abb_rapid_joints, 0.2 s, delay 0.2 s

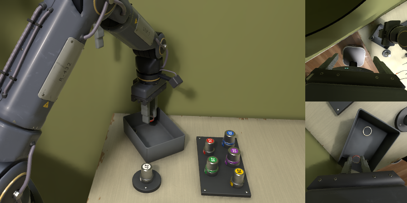R joints -15 43 -12 88 -15 53 99, 525 -167 60, 0 0 -100, -99 -11 0, 26. L joints -38 33 -1 72 -15 87 40, 446 -10 286, 0 0 -100, 0 -100 0, 110. Torso joints 470. Camera -46 -632 586, 66 52 -54, 62 -78 0
T_ROB_R: MoveAbsJ [-15.0,43.1,-12.4,87.9,-14.7,52.5,98.8], vmax, fine, tool0;
T_ROB_R: g_MoveTo 25.9;
T_ROB_L: MoveAbsJ [-38.2,33.1,-0.7,72.4,-15.4,87.1,40.1], vmax, fine, tool0;
T_ROB_L: g_MoveTo 110.0;
Set_torso [469.9];

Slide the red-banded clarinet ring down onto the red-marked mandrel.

T_ROB_R: MoveAbsJ [-12.0,37.5,-13.0,84.5,-14.2,60.0,92.8], vmax, fine, tool0;
T_ROB_R: g_MoveTo 1.0;
